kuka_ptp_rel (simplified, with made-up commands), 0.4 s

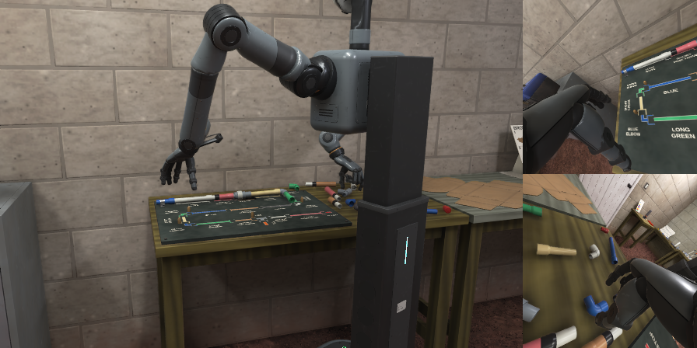R joints 62 68 -105 107 -87 77 31, 269 -258 77, 0 -1 -100, -95 -31 0, 35, tips 17 11 124, 27 82 125, 6 44 75, -13 40 67. L joints 21 120 -79 121 -31 -12 138, 385 451 180, 0 0 -100, -99 -13 0, 96, tips 17 13 122, 29 -106 123, 6 -107 125, -18 -107 121. Torso joints 782. Base. Camera -882 1126 543, 76 -60 -23, -62 -78 0

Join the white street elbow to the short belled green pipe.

R: PTP_REL {A1 -7.00, A2 17.59, A3 -2.36, A4 6.45, A5 1.65, A6 -9.32, A7 -0.51}
R: GRIP(35.6)
L: PTP_REL {A1 -0.04, A2 -0.04, A3 0.05, A4 -0.04, A5 0.08, A6 0.02, A7 -0.07}
